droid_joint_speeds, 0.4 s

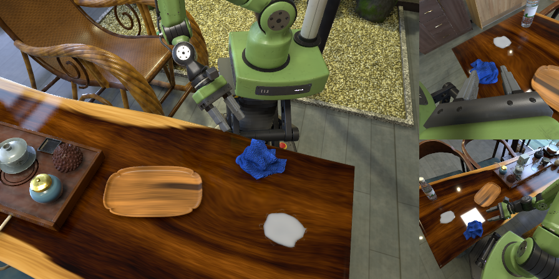R joints 88 55 8 139 -42 18 60, 249 -130 150, 64 54 -54, 65 -76 0, 50. Torso joints 170. Camera 805 -226 809, -60 4 -80, 6 100 0

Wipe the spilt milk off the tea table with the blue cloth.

[-0.59, 0.10, 0.23, -0.05, 0.31, -0.17, 0.01, 0.47, -0.002]
